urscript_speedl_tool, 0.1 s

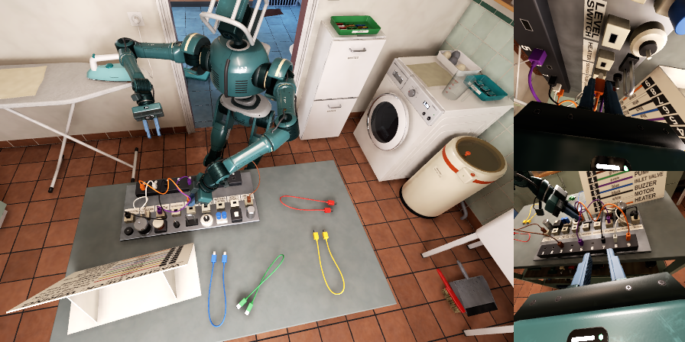R -378 771 698, 29 50 -82, -95 2 -32, 28. L -206 871 447, -56 82 -11, 19 0 -98, 17. Base. Camera 968, 5 82 57, 100 -6 0

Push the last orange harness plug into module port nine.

speedl(in_tool([0.000, 0.000, 0.000, 0.00, 0.00, 0.00]), a=5) # right
rq_move(190) # right
speedl(in_tool([0.038, -0.007, 0.017, 0.00, 0.00, 0.00]), a=5) # left
rq_move(255) # left
set_base([0.000, 0.000, 0.00])
